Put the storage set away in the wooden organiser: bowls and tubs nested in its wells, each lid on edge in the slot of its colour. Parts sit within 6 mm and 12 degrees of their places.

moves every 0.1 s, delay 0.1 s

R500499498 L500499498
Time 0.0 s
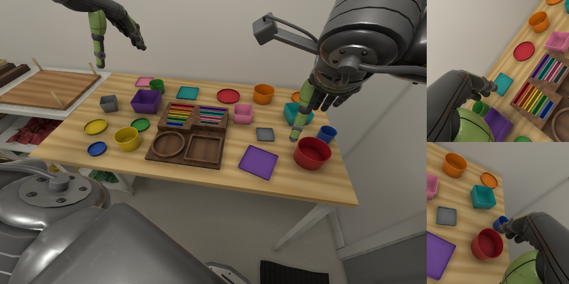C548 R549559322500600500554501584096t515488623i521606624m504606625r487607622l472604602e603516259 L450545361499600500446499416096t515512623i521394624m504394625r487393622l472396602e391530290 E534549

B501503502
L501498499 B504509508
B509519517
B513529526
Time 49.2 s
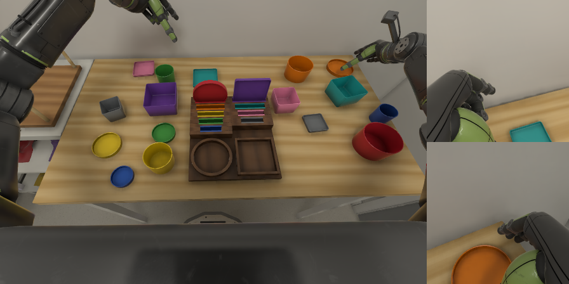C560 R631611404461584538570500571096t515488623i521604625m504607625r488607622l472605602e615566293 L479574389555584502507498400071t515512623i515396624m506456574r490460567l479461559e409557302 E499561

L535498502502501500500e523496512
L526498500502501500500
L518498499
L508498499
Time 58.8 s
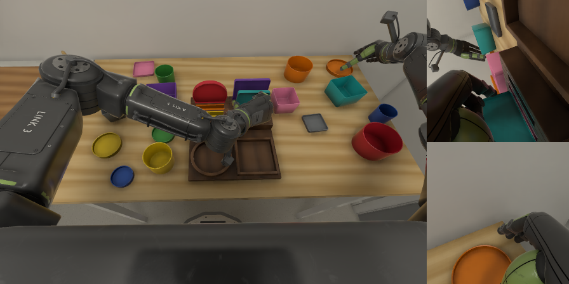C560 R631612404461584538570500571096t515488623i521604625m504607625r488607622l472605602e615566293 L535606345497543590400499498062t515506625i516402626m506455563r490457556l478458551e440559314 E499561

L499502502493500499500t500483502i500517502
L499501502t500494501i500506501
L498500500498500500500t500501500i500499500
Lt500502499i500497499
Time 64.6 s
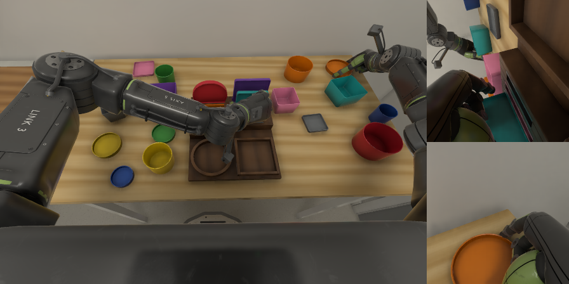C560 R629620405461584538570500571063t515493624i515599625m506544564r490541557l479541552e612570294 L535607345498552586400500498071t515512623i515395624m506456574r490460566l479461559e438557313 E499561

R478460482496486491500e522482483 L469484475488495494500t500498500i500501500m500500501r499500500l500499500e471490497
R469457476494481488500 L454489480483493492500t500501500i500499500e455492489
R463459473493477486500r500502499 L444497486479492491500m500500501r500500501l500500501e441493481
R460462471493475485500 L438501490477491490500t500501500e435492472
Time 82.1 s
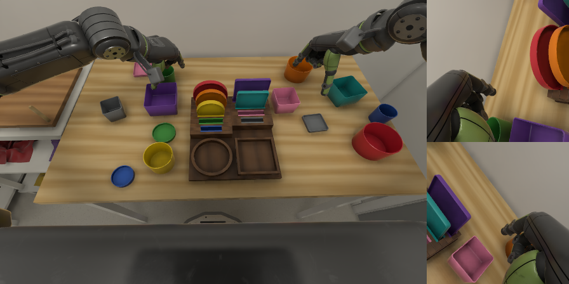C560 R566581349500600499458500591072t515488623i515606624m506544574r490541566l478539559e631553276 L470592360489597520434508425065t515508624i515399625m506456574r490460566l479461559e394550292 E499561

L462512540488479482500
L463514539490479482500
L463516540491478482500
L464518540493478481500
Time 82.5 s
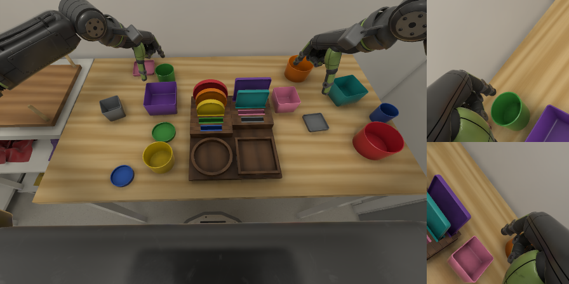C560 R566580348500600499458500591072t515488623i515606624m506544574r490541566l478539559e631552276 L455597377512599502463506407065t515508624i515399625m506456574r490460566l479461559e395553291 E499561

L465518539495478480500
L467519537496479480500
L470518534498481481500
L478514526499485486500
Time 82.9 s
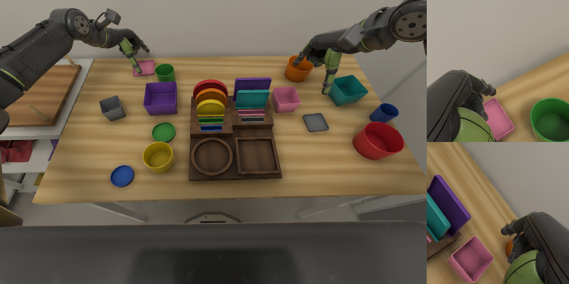C560 R566580348500600499458500591072t515488623i515606624m506544574r490541566l478539559e631552276 L441605393540591500496502400065t515508624i515399625m506456574r490460566l479461559e400560295 E499561

L486509516500490491500
L493504508501494496500
hold
hold
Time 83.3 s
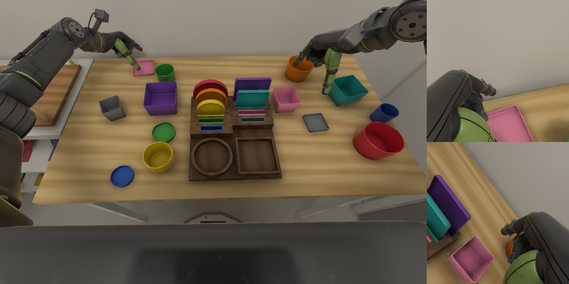C560 R566580348500600499458500591072t515488623i515606624m506544574r490541566l478539559e631552276 L434610402554584507513500401065t515508624i515399625m506456574r490460566l479461559e405564298 E499561

L500499498500500500500
hold
L500499499
L500502499
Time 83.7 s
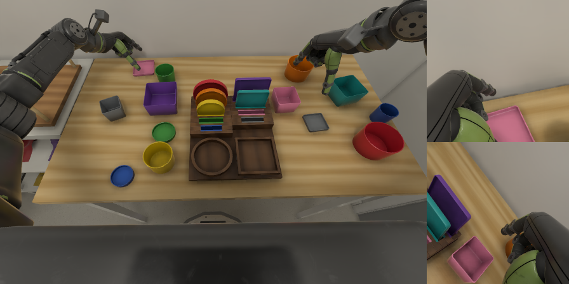C560 R566580348500600499458500591072t515488623i515606624m506544574r490541566l478539559e631552276 L434610402554584508513500401065t515508624i515399625m506456574r490460566l479461559e405564298 E499561

L501507499e504499502
L501514499e507503503
L501519500
L501520499
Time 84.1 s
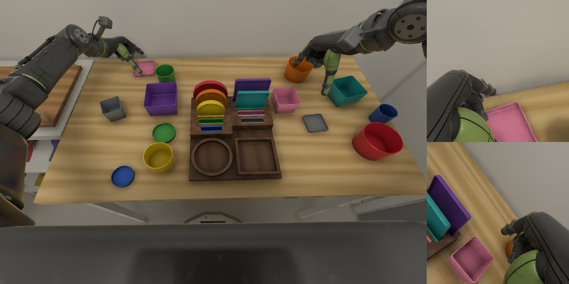C560 R566581348500600499458500591072t515488623i515606624m506544574r490541566l478539559e631552276 L434616402554584507513500401065t515508624i515399625m506456574r490460566l479461559e407565298 E499561

L501513499t500498500i500501500
L501507499t500488500i500511500
L500503499
Lt500490500i500511500
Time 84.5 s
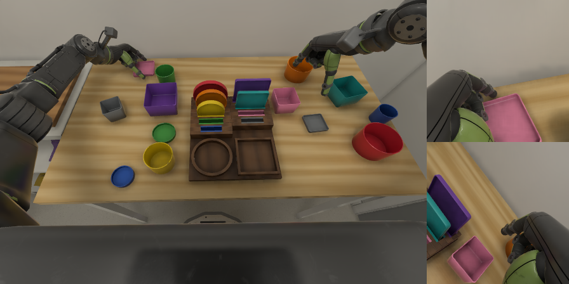C560 R566581348500600499458500591072t515488623i515606624m506544574r490541566l478539559e631552275 L435621402554584507513500401054t516501625i515406626m506456574r490460566l479461559e409569299 E499561

Lt499501500i499500500
Lt499496501i500504501m500500499r500500499l500500499
Lt499490501i500509501m500500497r500500497l501500497
Lt500488501i501511501
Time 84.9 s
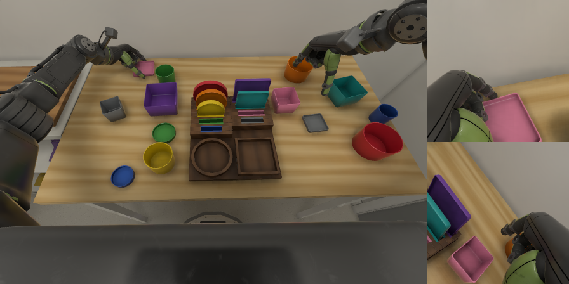C560 R566581348500600499458500591072t515488623i515606624m506544574r490541566l478539559e631552276 L435621402554584507513500401053t516500625i515408626m506456574r490460565l479461559e410569299 E499561

Lt500487501i501512501m500500497r500500497
Lm500500497r500500497l501500497
L501499498m500500497
Lm500500497r500500497
Lt500488500m500500497r500499497l500500498
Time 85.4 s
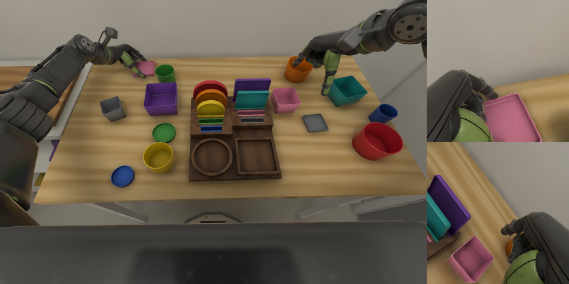C560 R566581348500600499458500591072t515488623i515606624m506544574r490541566l478539559e631552276 L435621402554584507513500401051t515499625i515409626m506456569r490460561l479461555e410569299 E499561

hold
Lm500500497r500499498l500499498
L500497499
L501490498500501501500m500500497r499499498
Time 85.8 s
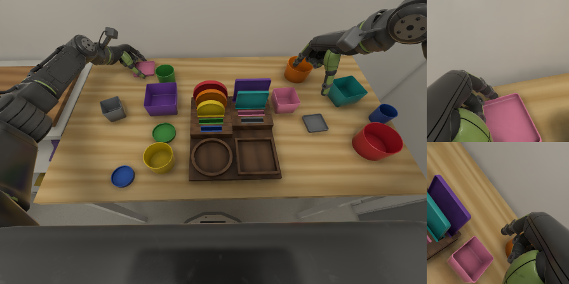C560 R566581348500600499458500591072t515488623i515606624m506544574r490541566l478539559e631552276 L435621402554584507513500401051t515499625i515409626m506456565r491459558l479461552e409569299 E499561

L504479496501503502500
L510465491501507506500m500499498r499499499l500499499
L518455486501511511500
L526449480501516516500
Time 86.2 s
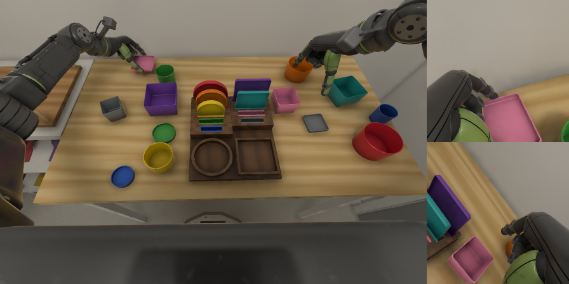C560 R566581348500600499458500591072t515488623i515606624m506544574r490541566l478539559e632552275 L438611400548587504506502400051t515499625i515409626m506456563r490458556l479460551e406565298 E499561

L532449476501519519500r500498499l500499500e494467503
L537453473503521520500e497468503
L542460470505522520500e500473503
L546469467507522519500e502479503
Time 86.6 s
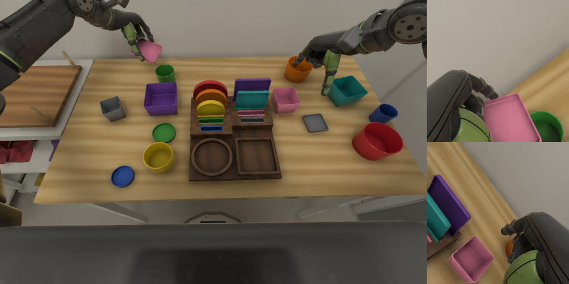C560 R566581348500600499458500591072t515488623i515606624m506544574r490541566l478539559e631552276 L451591390522597498477503403051t515499625i515409626m506455562r490457556l478458551e402552298 E499561

L550476465510521518500
L552483463512521517500
L553488462514521517500
L554493461514521516500
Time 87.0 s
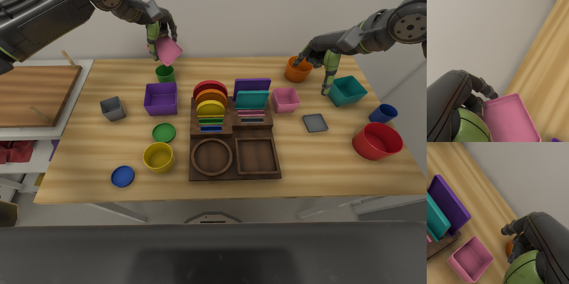C560 R566581348500600499458500591072t515488623i515606624m506544574r490541566l478539559e631552276 L472582376496599511447507416051t515499625i515409626m506455562r490457556l478458551e403544299 E499561

L554494462514521515500e519488512
L554496462515521515500
L553495461515520515500
L553496461515520515500
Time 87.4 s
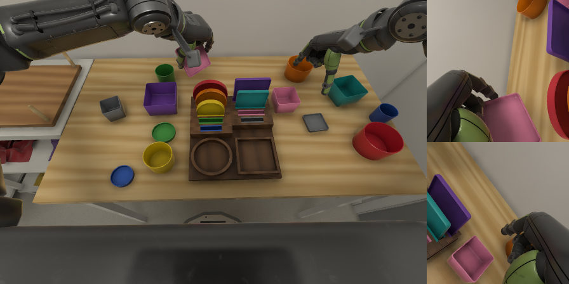C560 R566581348500600499458500591072t515488623i515606624m506544574r490541566l478539559e631552276 L495579361480591536422508438051t515499625i515409626m506455562r490457556l478458551e410539304 E499561

L552497462515521515500
L551501463516521515500
L548507465517521514500e546491512
L544518468518521512500
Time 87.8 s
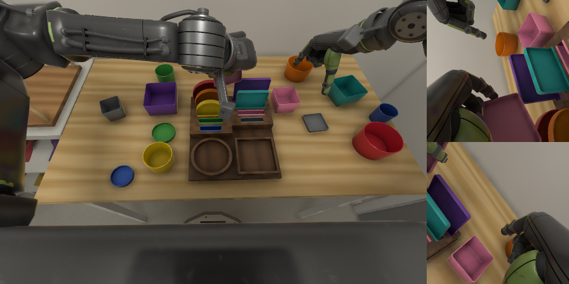C560 R566581348500600499458500591072t515488623i515606624m506544574r490541566l478539559e631552276 L518578346477574563406499466051t515499625i515409626m506455562r490457556l478458551e427536312 E499561

L538528473517520509500
L529540482515518505500
L519542492512514502500
Re500499500 L509533500507508501500e508523501
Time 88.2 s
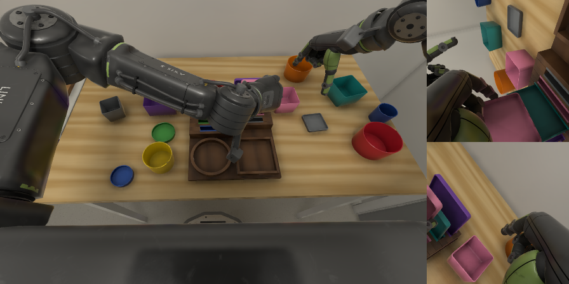C560 R566581349500600499458500591072t515488623i515606624m506544574r490541566l478539559e630552276 L533591338489554583401492493051t515499625i516409626m506455562r490457556l478458551e442540315 E499561

L503520503503504500500t502488501i500511500e503511500
L500508502501501500500e501504500
Re499504500
hold
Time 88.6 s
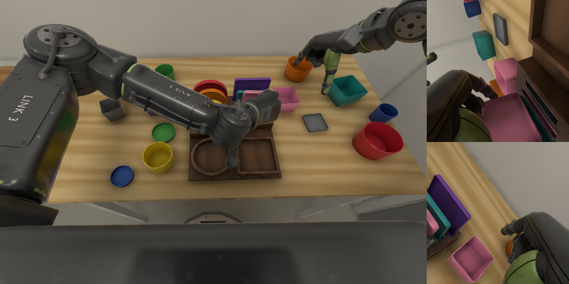C560 R566581348500600499458500591072t515488623i515606624m506544574r490541566l478539559e631552276 L536599339493550586400492497051t517499625i515409626m506455562r490457556l478458551e444547316 E499561

hold
Lt499488501
hold
hold
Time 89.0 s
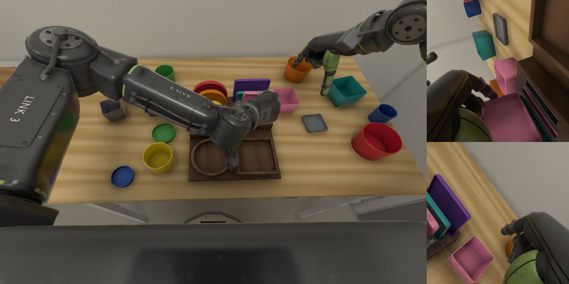C560 R566582348499600499458500591072t515488623i515606624m506544574r490541566l478539559e631553276 L536600339493550586400492497051t516499625i515408626m506455562r490457556l478458551e444548315 E499561

L498498499
hold
hold
L499499499501500500500t500488500i501512501
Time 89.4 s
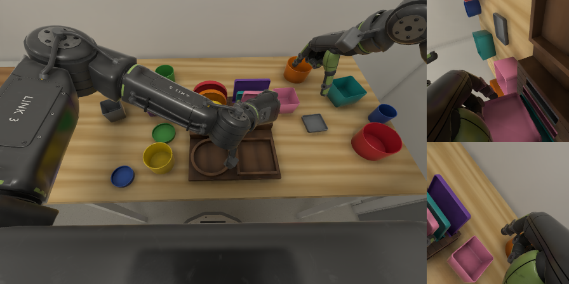C560 R566581348499600499458500591072t515488623i515606624m506544574r490541566l478539559e631553276 L535599339493550586400492497051t516498625i515408625m506455562r490457556l478458551e444548316 E499561

L499501499505500500500t500481499i501519500
L500504498509500500500t500480499i501520500
L500506497512500501500t500479500i501522500
L499507496514500501500t500480500
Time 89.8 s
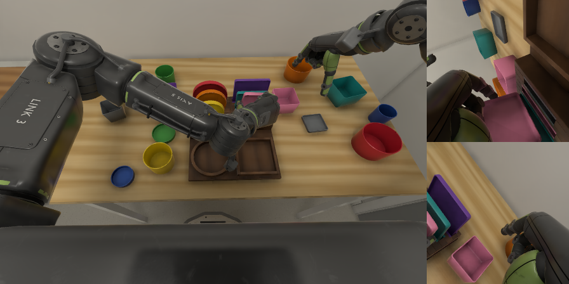C560 R566581348500600499458500591072t515488623i515606624m506544574r490541566l478539559e631553276 L536600339493542590400492496051t516498625i515408626m506455562r490457556l478458551e445550315 E499561

L499506496512501500500
L499505497t501479500
L499503497
L499502495
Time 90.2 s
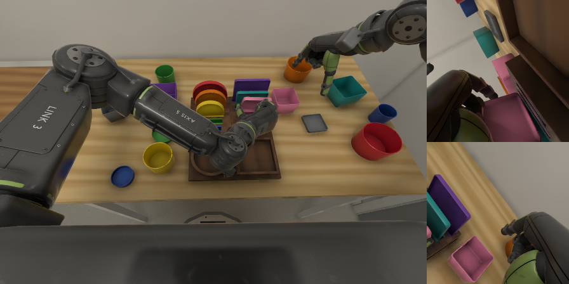C560 R566581348500600499458500591072t515488623i515606624m506544574r490541566l478539559e630553276 L536603338494530595400492496051t515498625i515409626m506455562r490457556l478458551e448555315 E499561

L500501494
L500501495
L501501497
L501502500499500500500
